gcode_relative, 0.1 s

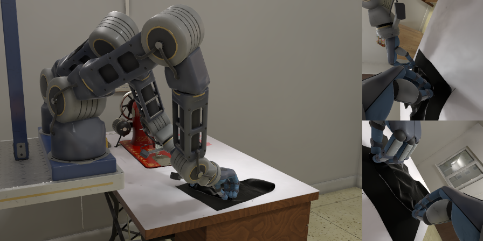R 578 -286 22, 37 7 -93, 84 39 37, 0, tips 15 33 104, 18 45 105, 3 44 104, -10 44 101. L 532 -157 21, 37 6 -93, -24 97 -3, 0, tips 14 -33 105, 18 -45 104, 3 -44 104, -10 -44 101. Camera 46 -1087 455, 42 88 -22, 90 -43 1

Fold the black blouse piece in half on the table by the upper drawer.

T1 G91 G1 X0.1 Y0.1 Z0.0 A0.0 B0.0 C0.0 S9.2
T1 M100 (thumb) -1.5 -7.0 0.1
T1 M100 (index) 0.1 7.7 0.8
T1 M100 (middle) 0.0 6.5 0.5
T1 M100 (ring) -0.5 6.1 0.6
T2 G91 G1 X0.0 Y0.1 Z0.0 A0.0 B0.0 C0.0 S8.7
T2 M100 (thumb) -0.6 7.0 0.1
T2 M100 (index) -0.4 -7.4 0.8
T2 M100 (middle) 0.0 -6.1 1.1
T2 M100 (ring) 0.0 -6.0 0.5
